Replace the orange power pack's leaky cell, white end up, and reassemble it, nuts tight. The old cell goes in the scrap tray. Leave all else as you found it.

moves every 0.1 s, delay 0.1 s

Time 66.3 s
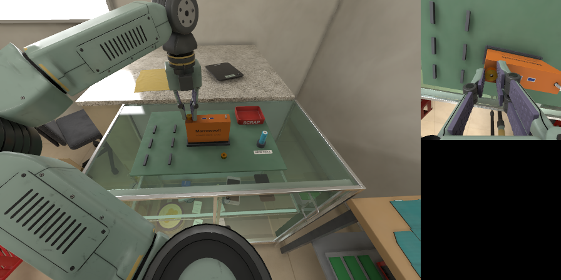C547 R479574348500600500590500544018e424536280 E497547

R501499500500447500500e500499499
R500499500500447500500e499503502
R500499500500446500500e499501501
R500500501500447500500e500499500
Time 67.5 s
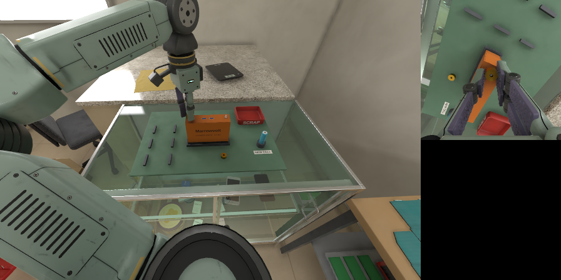C547 R479574348500600500451500587018e425532278 E497547

R500485500500513500500
R501484497500520500500
R501487493500525500500
R502493488500536500500
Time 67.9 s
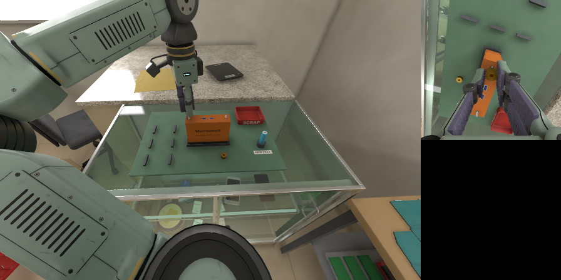C547 R479569347500600500470500595018e425533279 E497547

R503497483500547500500e490524507
R503500480500553500500e489525506
R503501479500555500500e492515499
R503502480500555501500e495502491
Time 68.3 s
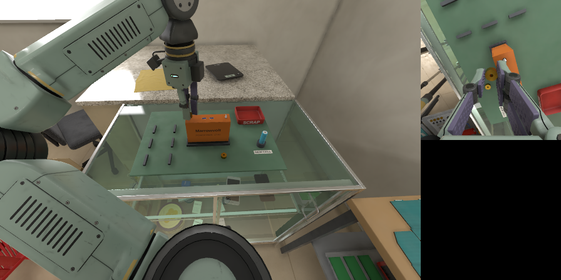C547 R480567340501600501537499593018e421541281 E497547

R503504480499556501500e496499489
R503507483499557500500e495504493
R502511487499555500500e495505493
R502516490500555500500e495506493
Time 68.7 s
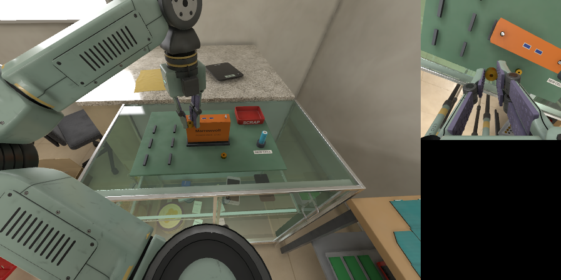C547 R482570332500600500593500536018e419542277 E497547

R502519492500555500500e494508494
R501524496500556500500e494511497
R500528499500556500500e495508495
R500527500500555500500e495510497
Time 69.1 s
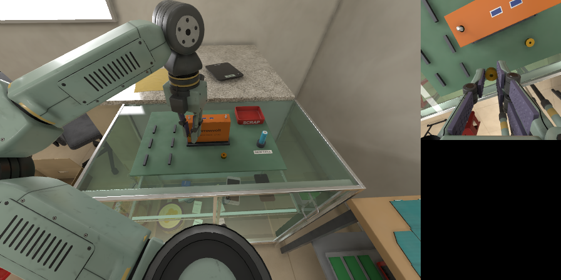C547 R482579330500600500591500458018e417546275 E497547

R500527500500555500500e495511498
R500531500500552500500e495510497
R499533500500545500500e495515499
R500530500500535500500e494521503
